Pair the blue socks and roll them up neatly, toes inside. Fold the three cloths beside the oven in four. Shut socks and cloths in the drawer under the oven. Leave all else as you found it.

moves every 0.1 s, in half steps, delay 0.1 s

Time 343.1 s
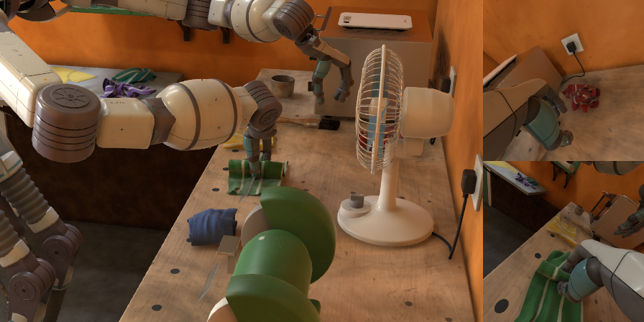C524 R511677641500600501522499598002t522550651i529571653m506574653e419609549 L561647699500600499413500451044t521474653i530410655m506410655e470608780

hold
Rt500504499i500497499m500498500
Ri500496499
Rm500498499
Rt500504499
hold
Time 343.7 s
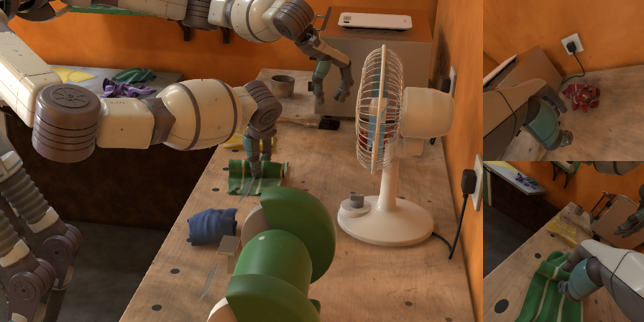C524 R511677642500600501522499598000t522551651i530571654m506572653e419609549 L561647699500600499413500451044t521474653i530410655m506410655e470608780

hold
Rt500505499i500495499
hold
Rm500498500
R500500500t501506498i500494498
hold
R500500500m500498500
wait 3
R500492500e502488498
R500482500498500500500
R502474500
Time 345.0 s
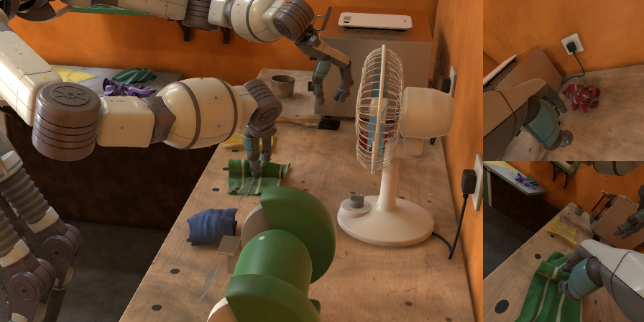C524 R511675641500600501522499598000t522551651i530571654m506570654e419607549 L561647699500600499413500451044t521474653i530410655m506410655e470607780

R500472500498500500500
R502468498
R502466496498498500500
R502464496
R503460494498500502500
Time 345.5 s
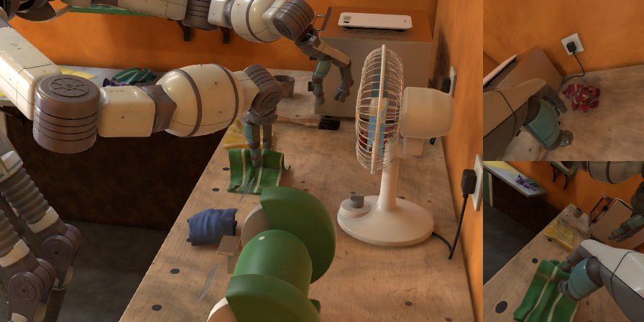C524 R511667641500600499521501598000t522551651i530571654m506570654e420603548 L561647699500600499413500451044t521474653i530410655m506410655e470607780

R505458492496500502500
R505458490496498500500e508472497
R505460488e506472496
R505462486498498502500
R507464485
